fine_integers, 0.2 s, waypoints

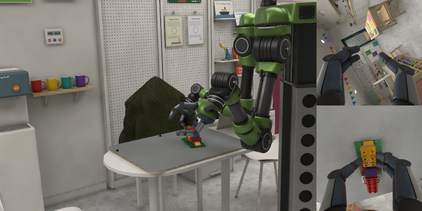R 393 -459 826, -3 -1 -100, -97 -26 3, 27, tips 0 -22 145, 12 21 146, -12 21 146. L 491 550 1113, 91 28 -29, -39 38 -84, 43, tips 0 30 145, 12 -29 146, -12 -29 146. Base. Camera 512 1730 1422, 3 -98 -20, -100 -2 -4
39342,-45885,82647,24717,-18978,-334,2655,0,-2227,14452,1151,2137,14614,-1152,2138,14622,49056,54991,111271,-12035,14737,-5308,4277,0,3050,14535,1151,-2938,14628,-1151,-2938,14628,0,0,0

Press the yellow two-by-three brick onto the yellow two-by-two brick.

39142,-45890,81047,24685,-19185,-155,1272,0,-1074,14055,1152,1107,14320,-1151,1106,14328,49034,55044,111262,-12037,14735,-5312,4307,0,3025,14555,1152,-2973,14634,-1151,-2973,14634,35,29,3
